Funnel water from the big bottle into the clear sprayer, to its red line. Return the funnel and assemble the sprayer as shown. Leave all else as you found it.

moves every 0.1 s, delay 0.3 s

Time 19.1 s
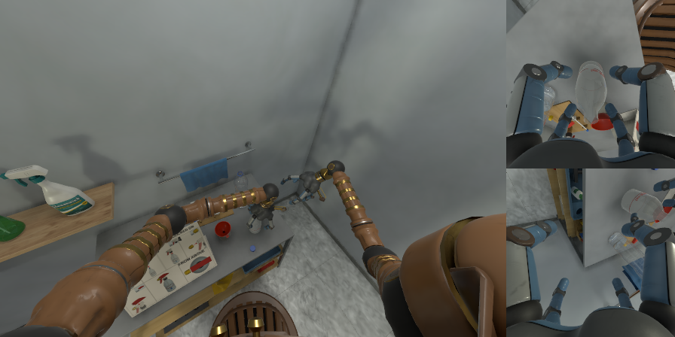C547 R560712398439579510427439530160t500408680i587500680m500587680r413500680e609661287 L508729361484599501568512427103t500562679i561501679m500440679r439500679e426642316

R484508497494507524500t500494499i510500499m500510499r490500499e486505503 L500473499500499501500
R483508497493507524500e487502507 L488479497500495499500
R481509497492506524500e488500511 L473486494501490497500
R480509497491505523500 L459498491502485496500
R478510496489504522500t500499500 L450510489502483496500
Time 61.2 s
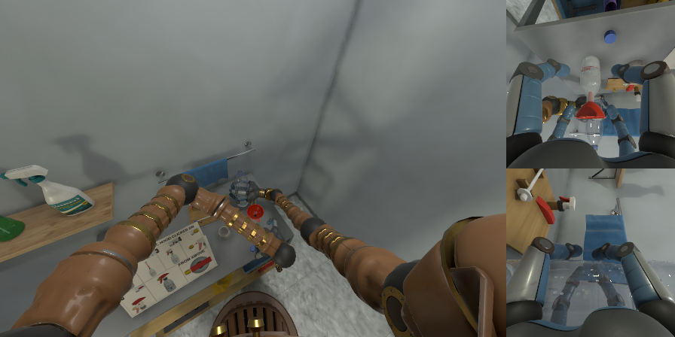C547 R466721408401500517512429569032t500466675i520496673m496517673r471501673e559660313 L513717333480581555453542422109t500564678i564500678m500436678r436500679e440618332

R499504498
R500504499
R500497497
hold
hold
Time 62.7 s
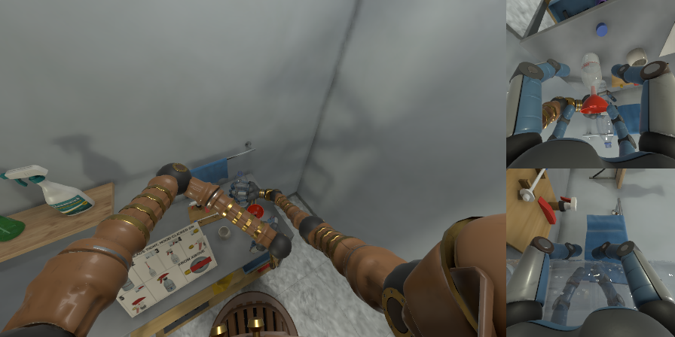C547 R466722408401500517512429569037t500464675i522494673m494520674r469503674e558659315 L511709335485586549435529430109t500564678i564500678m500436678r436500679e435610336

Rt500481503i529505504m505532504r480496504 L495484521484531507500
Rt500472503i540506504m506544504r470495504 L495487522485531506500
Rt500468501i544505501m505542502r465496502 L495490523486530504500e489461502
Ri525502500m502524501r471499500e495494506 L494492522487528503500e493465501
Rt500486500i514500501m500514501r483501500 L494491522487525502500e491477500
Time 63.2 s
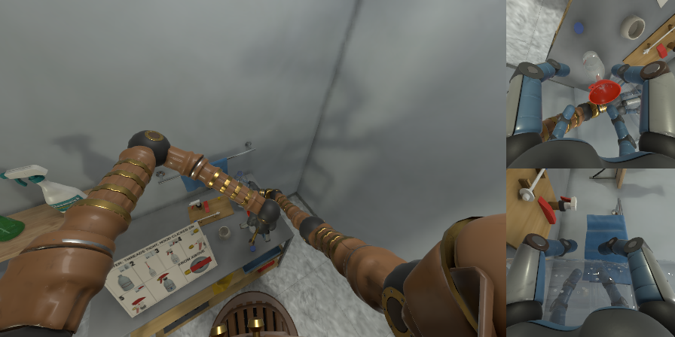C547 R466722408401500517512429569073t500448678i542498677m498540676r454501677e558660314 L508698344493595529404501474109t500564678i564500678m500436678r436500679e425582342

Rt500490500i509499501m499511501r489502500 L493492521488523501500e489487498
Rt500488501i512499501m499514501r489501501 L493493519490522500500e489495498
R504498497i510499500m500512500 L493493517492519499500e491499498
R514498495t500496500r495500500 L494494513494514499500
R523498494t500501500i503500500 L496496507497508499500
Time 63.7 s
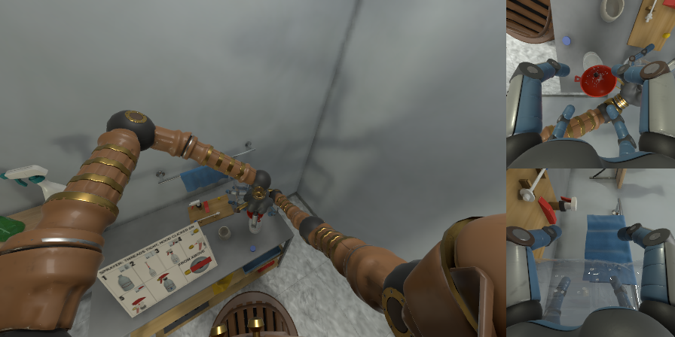C547 R466722408401501517511429569142t500417678i578500679m500578679r419500678e558659314 L505694356498600508403497524109t500564678i564500678m500436678r436500679e420567342

R527498493t500503500m500501500 L499498502499503500500
R527497493
R527498493
R526498493 L499500498
R525498494
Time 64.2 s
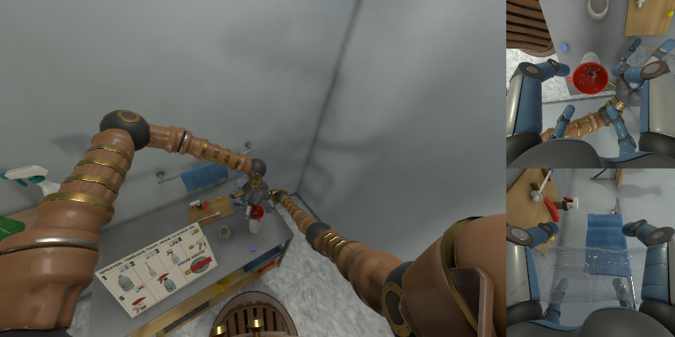C547 R477722406402501517511429569156t500412679i587500679m500587679r413500679e564662309 L503692361500600500409500542109t500564678i564500678m500436678r436500679e417567341

R525499493t500505500i495500500m500495500r505500500
R526498494t500511500i489500500m500489500r511500500
R527498493500500501500t500511500i489500500m500488500r512500500e512499499
R528499492501501502500t500499500i498500500m500498500r503500500e512500498
R532499489501502504500t500502500i492500500m500493500r508500500
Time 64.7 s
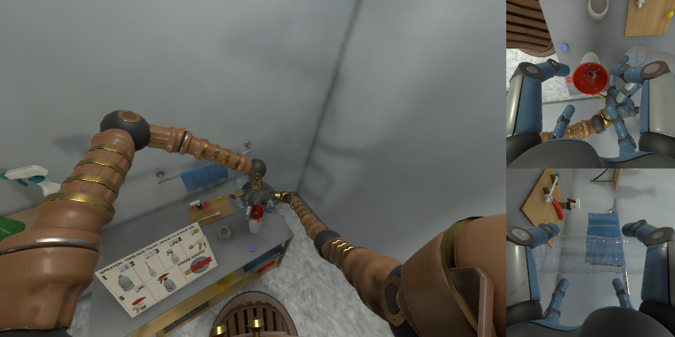C547 R491722403402501517512429569150t500416679i585500679m500585679r415500679e572665303 L503693361500600500409500542109t500564678i564500678m500436678r436500679e417567342

R538500485501502506500t500497500i497500500m500498500r502500500
R543502480501501507500t500502500
R544505475500499505500t500503500i501500500
R539508468500496502500t500505500i493500500m500492500r507500500
R529510460500494499500t500501500i501500500m500501500r499500500
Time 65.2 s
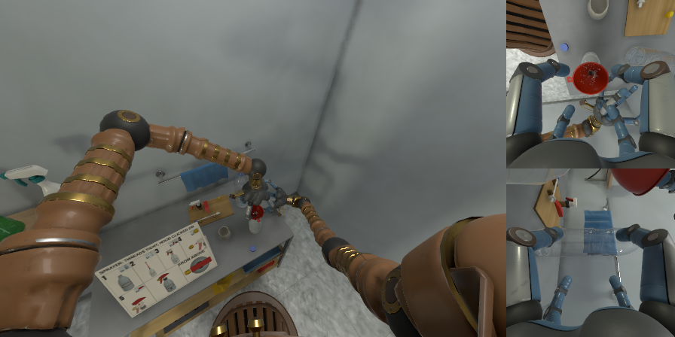C547 R508722399402495520518429568134t500422679i574500679m500575679r426500679e578668297 L503692361500600500409500542109t500564678i564500678m500436678r436500679e417567342

R515512455500492497500t500501500m500501500r499500500e508506480
R500514452500491496500e501508475
R490513454500492495500e493510473
R485511461499494496500m500501500r499500500
R485509469499496498500
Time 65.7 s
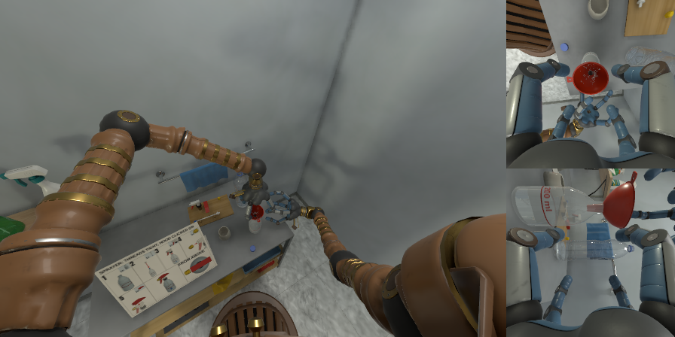C547 R526728378401494513513429569130t500425679i574500679m500574679r426500679e583671286 L503692361500600500409500542109t500564678i564500678m500436678r436500679e416567342

R487507477500497499500
R491504485
hold
R499499497
R500498498500499499500
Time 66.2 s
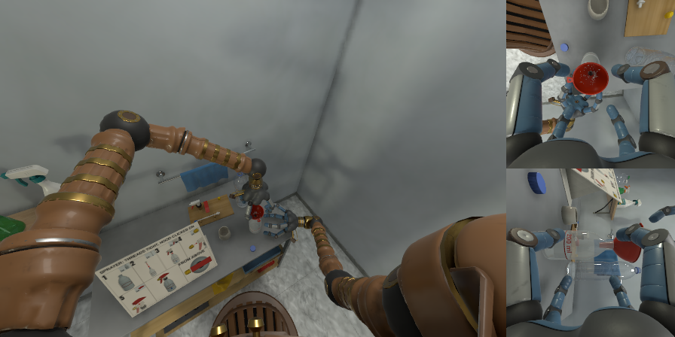C547 R520734362400499505504429571130t500425679i575500679m500574679r426500679e576677272 L503693361500600500409500541109t500564678i564500678m500436678r436500679e417567342

R499499499
hold
hold
R493500498 L499505499500502500500
R486501498 L499512498500503500500
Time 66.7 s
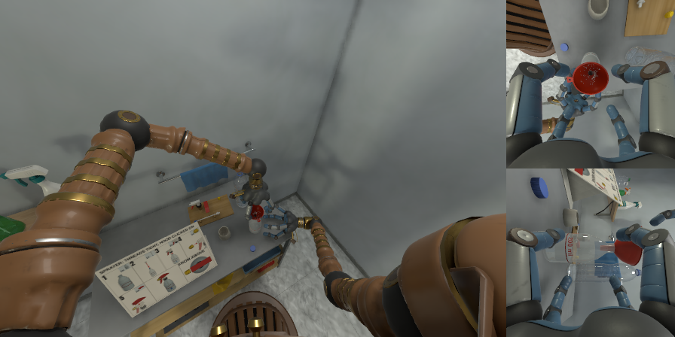C547 R520734361400500504503429571130t500425679i575500679m500574679r426500679e575677271 L503693361500600500409500542109t500564678i564500678m500436678r436500679e417567342

R481502499 L499517498500502500500
R478502500 L499519499500502500500
R474503499 L499520499e507512501
R473503499e497499505 L499517499e506511500
R473503500e499497508 L499512499e502511500
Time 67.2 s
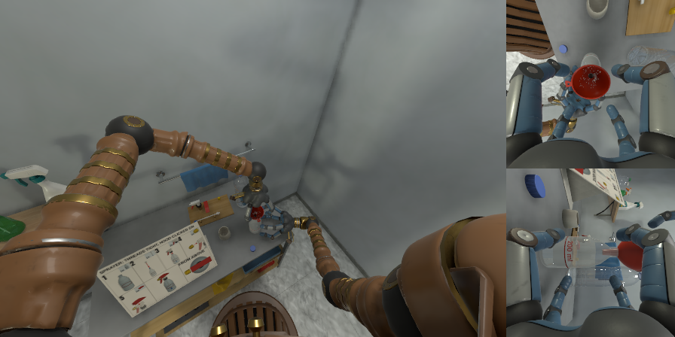C547 R513736361400500504503429571130t500425679i575500679m500574679r426500679e574677271 L503698361500600500410500544109t500564678i564500678m500436678r436500679e417570342

R473503500 L499508498t500498500i498500500m500502500r503500500
R473504500 L499504498t500492500i492500500m500508500r508500500
R474503500t500503500i497500500m500497500r503500500 Lt500489500i488500500m500512500r512500500
R477503500t500505500i495500500m500495500r505500500 Lt500493500i493500500m500506500r506500500
R481503499i495500500r505500500 Li495500499m500505499r506500499
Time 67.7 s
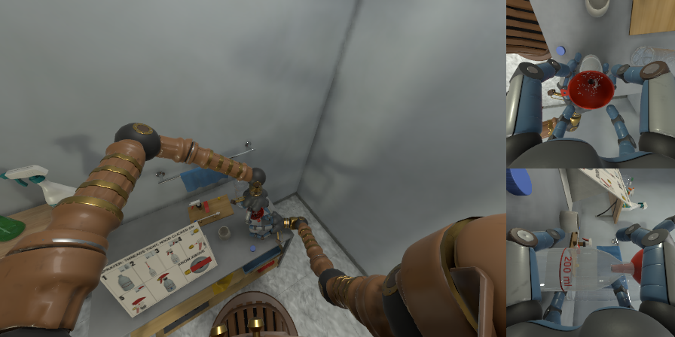C547 R498738361400500504503429571130t500425679i575500679m500575679r425500679e571677273 L503706361500600499411500545107t500563678i563500678m500437679r437500679e420576342

R486501500t500505500i495500500m500495500r505500500 Li499500500m500501500r502500500
R490500499t500505500i495500500m500495500r505500500
Rt500505500i495500500m500495500r505500500 Lt500497500i495500500m500505500r506500499
Rt500505500i495500500m500495500r505500500 Lt500493499i490500498m500510498r511500498
R500499499t500505500i495500500m500495500r505500500 Lt500492498i488500497m500512497r512500497
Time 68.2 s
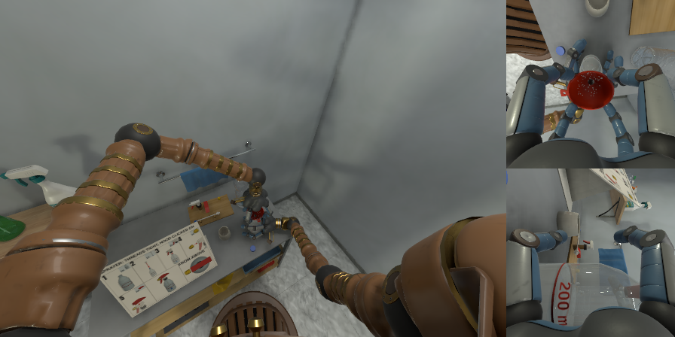C547 R488740362400500504503429571120t500430679i570500679m500570679r430500679e569677276 L503706361500600500411500545089t500555678i554500678m500446678r446500679e420576342

Rt500505500i495500500m500495500r505500500
Rt500505500i495500500m500495500r505500500
Rt500505500i495500500m500495500r505500500 Lm500510498
Rt500506500i495500500m500495500r505500500
Rt500506500i495500500m500495500r505500500
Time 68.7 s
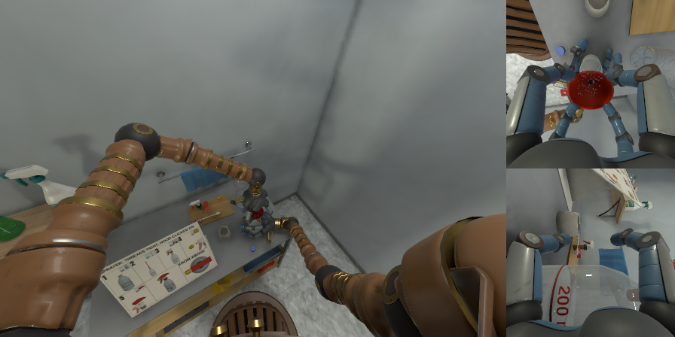C547 R487740362400500504503429571103t500439679i562500679m500562679r438500679e569677276 L503706361500600500411500545085t500552678i553500678m500448678r448500678e420576342

Rt500506500i495500500m500495500r505500500
Rt500506500i495500500m500495500r505500500
Rt500506500i495500500m500495500r505500500
Rt500506500i495500500m500495500r505500500
Rt500506500i495500500m500495500r505500500
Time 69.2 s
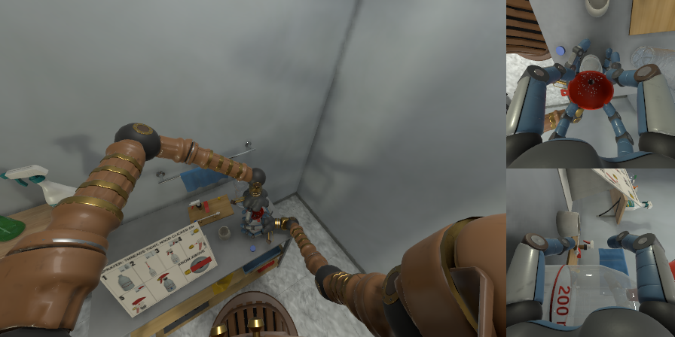C547 R487740362400500504503429571087t500448679i555500679m500555679r446500679e569677276 L503706361500600500411500545084t500552678i553500678m500448678r448500678e420576342

Rt500506500i495500500m500495500r505500500
Rt500506500i495500500m500495500r505500500
Rt500506500i495500500m500495500r505500500
Rt500506500i495500500m500495500r505500500
Rt500506500i495500500m500495500r505500500
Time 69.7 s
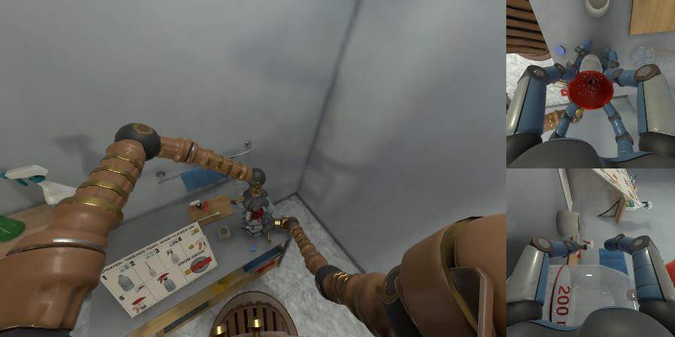C547 R487740362400500504503429571070t500458679i547500679m500547679r453500679e569677276 L503706361500600500411500545084t500552678i553500678m500448678r448500678e420576342

Rt500506500i495500500m500495500r505500500
Rt500506500i495500500m500495500r505500500
Rt500506500i495500500m500495500r505500500
Rt500506500i495500500m500495500r505500500
Rt500506500i495500500m500495500r501500500
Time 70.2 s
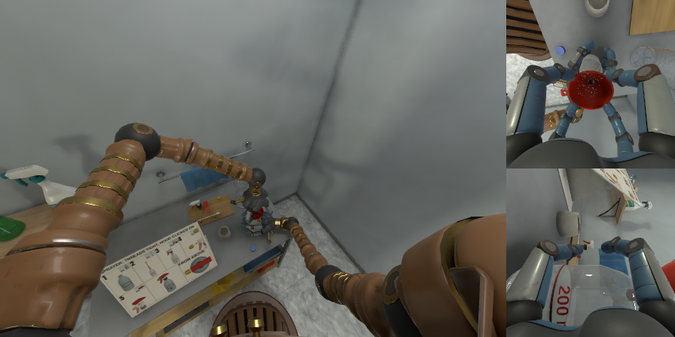C547 R487740362400500504503429571053t500468679i540500679m500540679r460500679e569677276 L503706361500600500411500545084t500552678i553500678m500448678r448500678e420576342

Rt500500499i495500500m500494500r499500500
Ri495500500m500494500
Ri495500500m500494500
Ri495500500m500494500 L500498499
Ri494500500m500494500 L500490499
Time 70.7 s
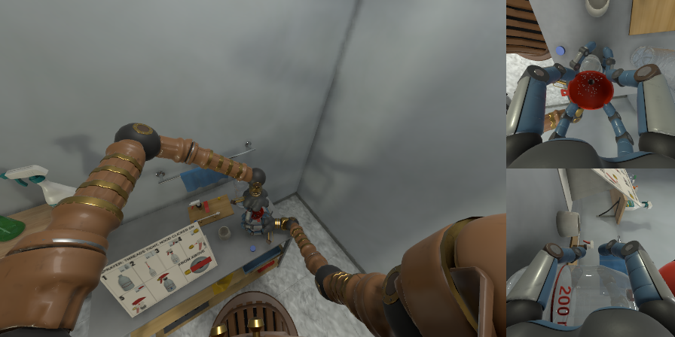C547 R487740362400500504503429571040t500474679i533500679m500533679r463500679e569677276 L503706361500600500411500545084t500552678i553500678m500448678r448500678e420576342

Rt500499501i494500500m500494500 L499480499
Ri494500500m500494500 L499475499e495483500
Ri494500500m500494500 L498475499
Ri494500500m500494500 L493477499501497499500
Ri494500500m500493500 L486482500502494498500
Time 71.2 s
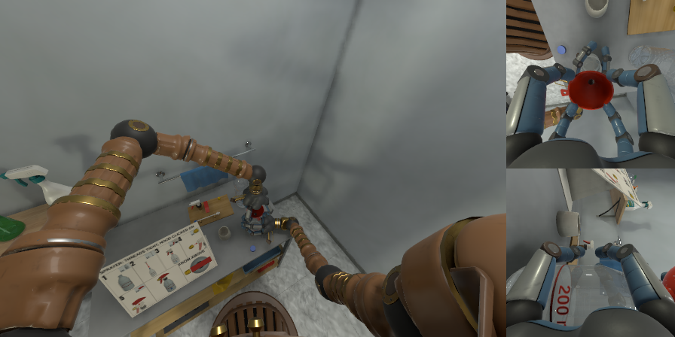C547 R487740362400500504503429571033t500472679i526500679m500524679r462500679e569677276 L503702361500600500411500545084t500552678i553500678m500448678r448500678e419574342

Ri494500499m500496499 L475497501503489496500e471495493
Ri493500500m500499499 L464512500503485496500e466504491
Ri494500500 L458521499502483496500e462512488
Rt500503499i498500498m500496498r503500499 L457525497501482496500e461516486
Rt500506497i493500495m500491496r508500497 L457526494500481498500e466518486
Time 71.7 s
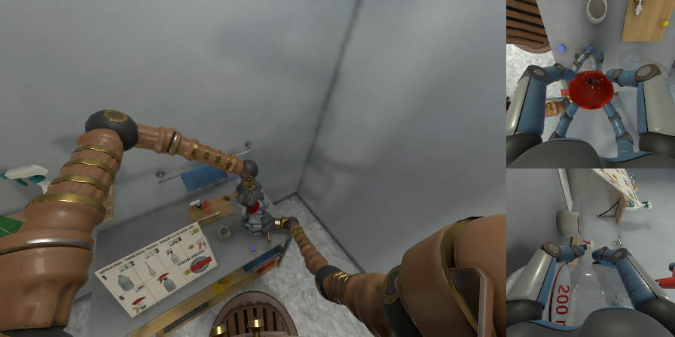C547 R487740362400500504503429571026t500471679i516500679m500516680r462500679e569677276 L495694362504600504406502533084t500552678i553500678m500448678r448500678e409566340

Rt500509496i489500493m500487494r512500496 L460526493498481500500e472518487
Rt500508497i490500494m500488494r511500496 L464528491497481501500e477520488
Rt500505498 L467529491496482502500e484522490
L473527491496485503500e491521493
Ri494502497 L480523492497488503500e490526491
